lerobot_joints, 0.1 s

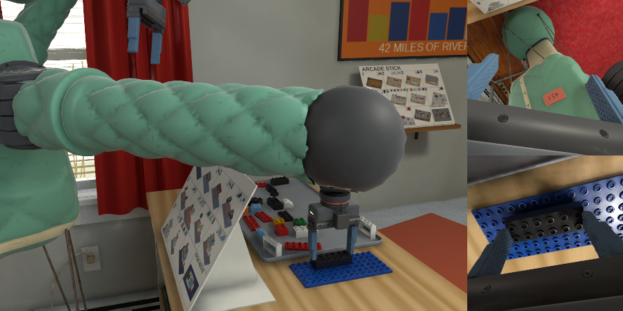R joints 94 69 -114 115 -98 70 -24, 666 -411 845, 0 1 -100, 94 -34 0, 88. L joints 142 23 -98 128 149 -65 42, 364 -90 1310, -21 -15 -97, -72 -65 26, 110. Torso joints 675. Base. Camera -42 -1020 1336, 55 79 -27, 82 -58 -2
{"right_j1.pos": 93.9, "right_j2.pos": 69.1, "right_j3.pos": -113.8, "right_j4.pos": 114.6, "right_j5.pos": -97.8, "right_j6.pos": 69.7, "right_j7.pos": -23.8, "right_grip.pos": 80, "left_j1.pos": 142.0, "left_j2.pos": 22.7, "left_j3.pos": -98.5, "left_j4.pos": 127.5, "left_j5.pos": 148.8, "left_j6.pos": -65.3, "left_j7.pos": 41.8, "left_grip.pos": 100, "t1.pos": 674.8, "forward.pos": 0.0, "left.pos": 0.0, "turn_left.pos": 0.0}

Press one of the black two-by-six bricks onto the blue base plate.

{"right_j1.pos": 93.4, "right_j2.pos": 68.9, "right_j3.pos": -113.9, "right_j4.pos": 114.4, "right_j5.pos": -98.1, "right_j6.pos": 69.3, "right_j7.pos": -23.7, "right_grip.pos": 71, "left_j1.pos": 142.0, "left_j2.pos": 22.7, "left_j3.pos": -98.5, "left_j4.pos": 127.5, "left_j5.pos": 148.8, "left_j6.pos": -65.3, "left_j7.pos": 41.8, "left_grip.pos": 100, "t1.pos": 674.7, "forward.pos": 0.0, "left.pos": 0.0, "turn_left.pos": 0.0}
